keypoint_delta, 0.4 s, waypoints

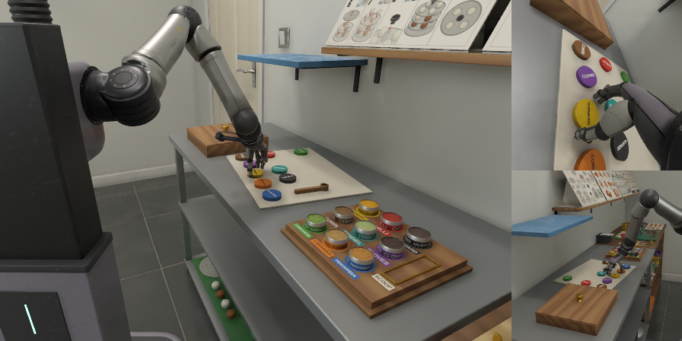R 0 387 954, 0 100 0, 41 0 91, 62, tips 12 2 104, 20 76 106, 5 77 105, -9 34 56. Base. Camera 416, 0 38 92, 100 0 0

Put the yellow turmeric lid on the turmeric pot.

R500507500498500497501500505t500500500i500500500m500500500r500500500 B500500500
